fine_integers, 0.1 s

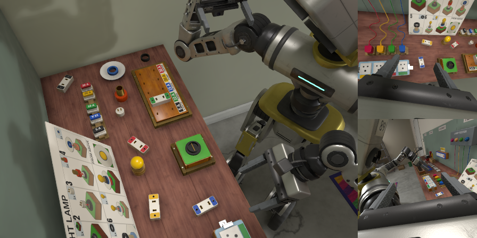R 146 -252 430, 59 80 -8, 80 -59 -1, 110. L 431 36 295, 49 -44 -75, -67 -74 0, 83. Base. Camera 730 79 966, -42 -36 -83, -65 76 0
14591,-25184,42995,-17395,-8661,-15923,11000,43092,3639,29464,25450,-9737,9522,8339,0,0,0

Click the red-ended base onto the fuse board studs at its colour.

14620,-25249,42981,-17400,-8646,-15930,11000,43082,3497,29466,25470,-9739,9502,8339,-692,24,366
